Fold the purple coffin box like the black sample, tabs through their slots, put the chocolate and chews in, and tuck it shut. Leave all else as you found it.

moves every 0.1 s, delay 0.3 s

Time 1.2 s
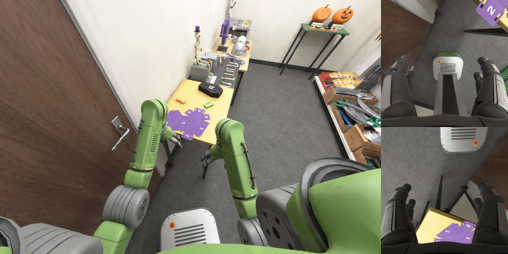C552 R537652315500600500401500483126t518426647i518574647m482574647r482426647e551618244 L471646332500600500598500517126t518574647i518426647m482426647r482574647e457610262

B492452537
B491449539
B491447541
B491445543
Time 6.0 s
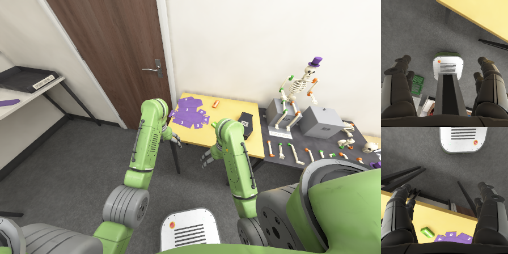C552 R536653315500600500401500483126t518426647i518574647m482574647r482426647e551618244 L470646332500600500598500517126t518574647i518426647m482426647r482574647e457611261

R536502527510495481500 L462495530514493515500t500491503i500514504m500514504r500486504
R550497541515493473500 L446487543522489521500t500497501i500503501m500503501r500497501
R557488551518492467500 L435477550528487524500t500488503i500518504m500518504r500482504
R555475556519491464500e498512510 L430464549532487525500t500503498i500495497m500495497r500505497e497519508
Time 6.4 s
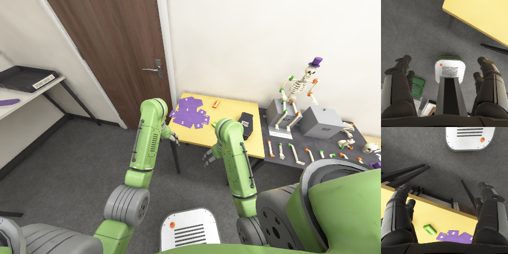C552 R542653319509599505402510481126t518426647i518574647m482574647r482426647e552619246 L465645337493600507598506521126t518572647i518428647m482428647r482572647e458612262

R549464557520490463500 L432453544534487525500t500501499i500500499m500500499r500500499
R538452555520490463500 L439442535535488524500t500489501i500517501m500517501r500483501
R529444554519489463500 L445434528536489524500t500498499i500499498m500499498r500501498
R517438553517488463500 L452429520536491523500t500499498i500497497m500497497r500503497
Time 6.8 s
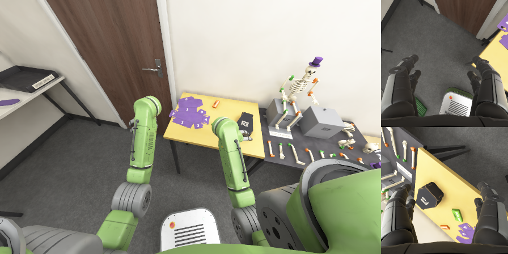C552 R566646341550581532421558478126t518426647i518574647m482574647r482426647e550625251 L436633357456581539586525545113t518566649i518437649m482437649r482563649e457620266

R506434551516488462500 L460425513536494522500t500496499i500502499m500502499r500498499
R493431547516487463500 L470423505535497522500t500500499i500496498m500496498r500504498
R482430545514486463500e494508522 L479422499533499523500t500494501i500507501m500507501r500493501e497506497
R469434542512485463500 L489425495531502523500t500485500i500521500m500521500r500479500
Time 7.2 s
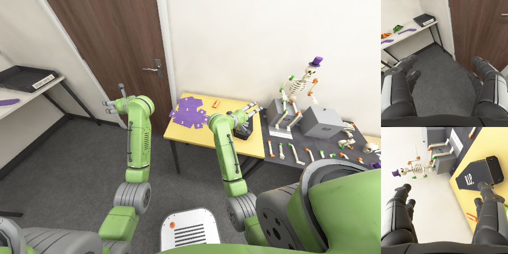C552 R577620366574535557466593488126t518426647i518574647m482574647r482426647e548628260 L412603369428536560569521569108t518563647i518439648m482439648r482561648e455625269

R458438541510484462500 L498429493530505523500t500498499i500501499m500501499r500499499
R448445539508484463500 L508435492527507523500t500495500i500506500m500506500r500494500
R439453538506483463500 L517442493523510523500t500506499i500491498m500491498r500509498
R431464537504482462500 L525452496519513523500
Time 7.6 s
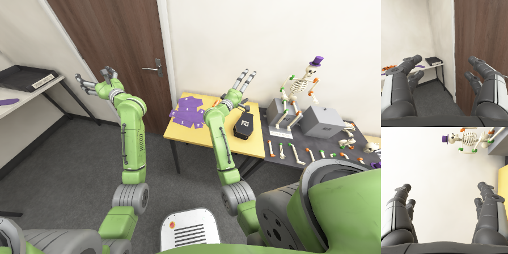C552 R567589386566483573520598505126t518426647i518574647m482574647r482426647e545630270 L405569369426482564564508576083t518551648i518452649m482452649r482548649e453627268

R425476535501481462500 L531462499515515523500t500501499i500497499m500497499r500503499
R421489533498481463500 L536474503510517523500
R420501531496481463500 L540485508505519523500t500496500i500502500m500502500r500498500
R421517527493481462500 L543499513500521522500t500494500i500505500m500505500r500495500
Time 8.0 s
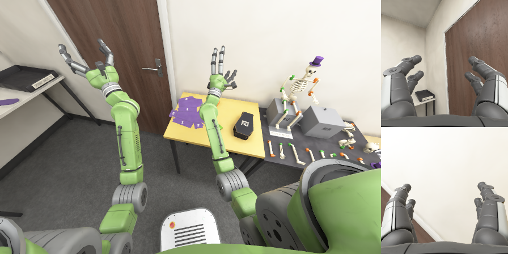C552 R535570405522449583569569524126t518426647i518574647m482574647r482426647e541629283 L415543368453437562574510566094t518555647i518445647m482445647r482555647e450631269

R423530524491480462500 L544511517496522521500t500488500i500515500m500515500r500485500
R429543520488480463500 L543525519491522520500t500498500i500503500m500503500r500497500
R436553515486481463500 L541537521486522519500t500493500i500513500m500513500r500487500
R445564507484481463500 L537550520481523517500t500505500i500497500m500497500r500503500
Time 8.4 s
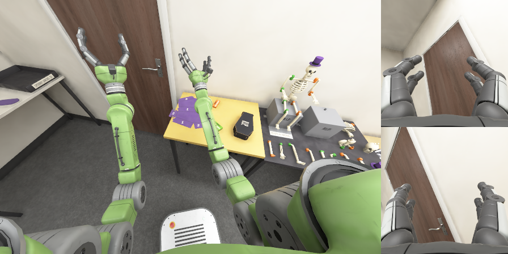C552 R504574416478455587586533539126t518426647i518574647m482574647r482426647e539627290 L432541373489428568583531546085t518550647i518449647m482449647r482551647e448634271

R455571499482481463500 L534561518477522515500t500500499i500499500m500499500r500501500
R469577491480482462500 L529573514472521513500t500501500
R482580485478482462500 L524581508468520512500i500501500m500501500r500499500
R496581476477483463500 L518589499465519511500t500497500i500505499m500505499r500495499
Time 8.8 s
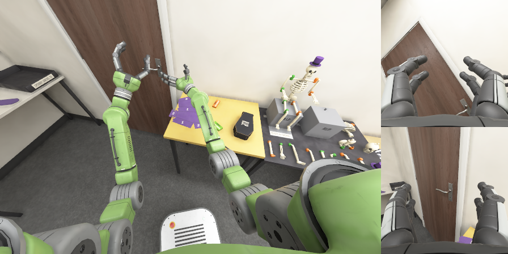C552 R476600421440495580580496559126t518426647i518574647m482574647r482426647e536623298 L450559382530447579581558508073t518546647i518457647m482457647r482543647e446635270

R510578468476484463500 L512592489463518510500t500488499i500518498m500518498r500482498
R525570459475484462500 L507594475460516509500t500496500i500502500m500502500r500497500
R537560453474484462500 L502593463458514508500t500490499i500514498m500514498r500486498
R549549448474485462500 L497589450456512508500t500501501i500495501m500495501r500505501
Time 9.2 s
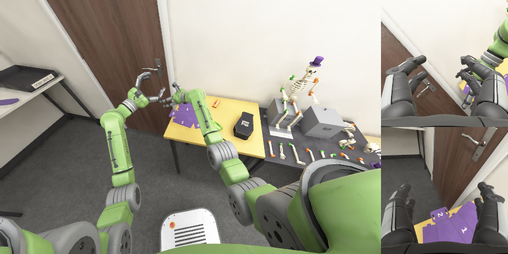C552 R470637413436553556555480581126t518426647i518574647m482574647r482426647e534615304 L460596385558493581567561458070t518544647i518458647m482458647r482542647e444635268

R557537446474486463500 L493582440456511509500t500499500i500498500m500498500r500503500
R554522453477488468500e495487508 L492565441462509508500t500502500i500494501m500494501r500506501
R544510463482490475500e496490506 L492545450471506506500e500494497
R526503479490494486500 L495524470483504504500
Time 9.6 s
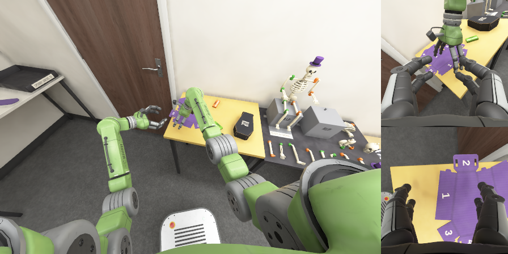C552 R493665389476596512522493597126t518426647i518574647m482574647r482426647e532607307 L460641363570549552548522415057t518537647i518464646m482464646r482536646e443635262

R509501492496498495500 L498510488
hold
hold
hold
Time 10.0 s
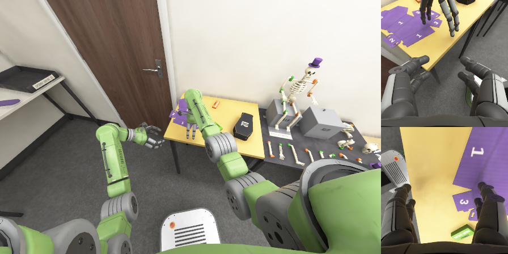C552 R506669379499600496513505599126t518426647i518574647m482574647r482426647e531607308 L458655350570564533542501409059t518538646i518462647m482462647r482538647e443635260

hold
L502498498
R501498498
hold
hold
